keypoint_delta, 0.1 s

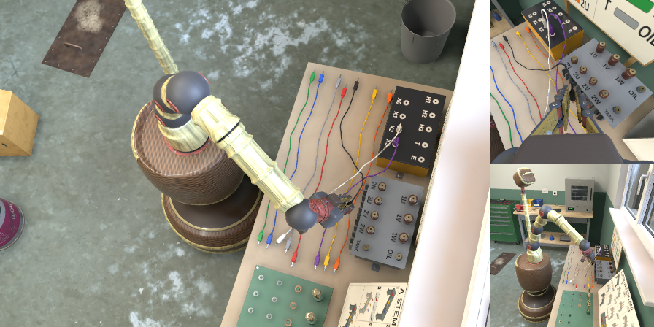R 25 1626 500, 42 85 33, 61 1 -80, 12. Camera 1788, -15 92 37, 99 17 0

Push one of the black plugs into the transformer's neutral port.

R496499532569464483547462497
